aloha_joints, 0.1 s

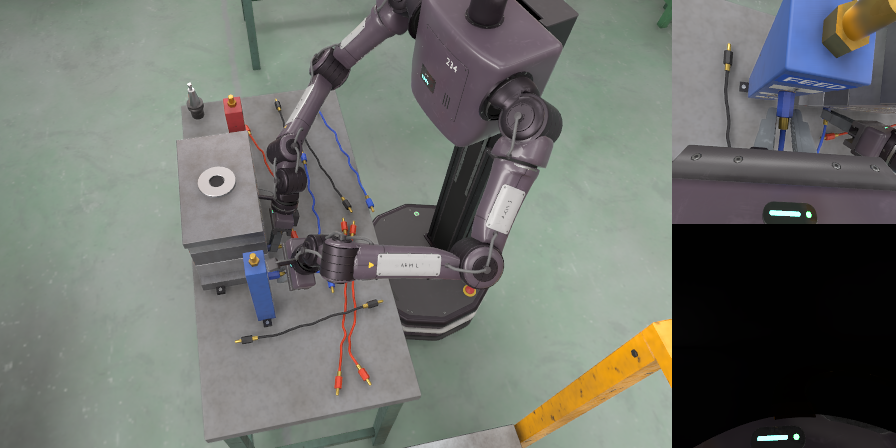R joints 36 20 -55 77 -42 -45 115, 564 -17 69, 41 24 -88, -24 -90 -36, 17. L joints 42 33 -37 82 -71 -30 94, 598 134 187, 35 -36 -87, -25 -92 29, 16. Torso joints 753. Base. Camera 759 709 1348, -25 -47 -85, -89 45 1
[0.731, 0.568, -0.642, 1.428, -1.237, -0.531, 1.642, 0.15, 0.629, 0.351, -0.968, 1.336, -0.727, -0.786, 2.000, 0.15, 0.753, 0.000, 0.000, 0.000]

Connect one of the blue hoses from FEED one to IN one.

[0.737, 0.564, -0.645, 1.410, -1.232, -0.529, 1.631, 0.00, 0.636, 0.339, -0.979, 1.297, -0.701, -0.770, 1.981, 0.00, 0.753, 0.000, 0.000, 0.000]
